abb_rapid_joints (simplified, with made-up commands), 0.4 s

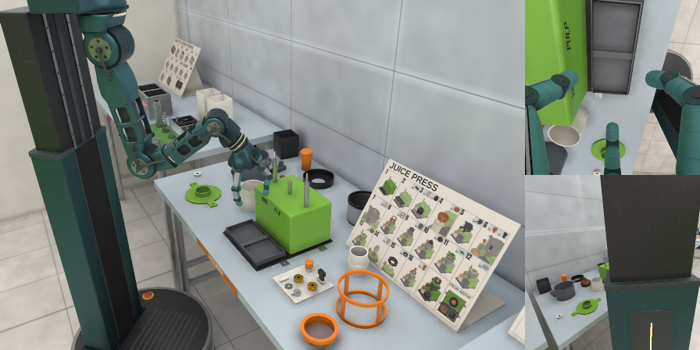R joints -5 3 125 8 -86 168, 435 43 184, 4 -1 -100, -94 -33 -4, 88, tips 0 -53 153, 45 26 153, -45 26 153. Torso joints 706. Base. Camera 796 -1073 860, -24 85 -46, 97 26 -2
MoveAbsJ [-4.9,2.6,124.9,8.4,-86.1,167.7], v10, fine, tool0;
g_MoveTo 88.3;
Set_thumb [0.0,-53.4,153.0];
Set_index [45.0,26.0,152.9];
Set_middle [-45.0,26.0,152.8];
Set_torso [705.5];
Set_base [0.0,0.0,0.0];

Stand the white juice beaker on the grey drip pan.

MoveAbsJ [-19.2,-0.6,134.1,9.7,-94.0,167.3], v300, fine, tool0;
g_MoveTo 105.5;
Set_thumb [0.0,-60.2,152.9];
Set_index [53.3,30.3,152.8];
Set_middle [-52.4,30.4,152.6];
Set_base [0.1,0.0,0.0];
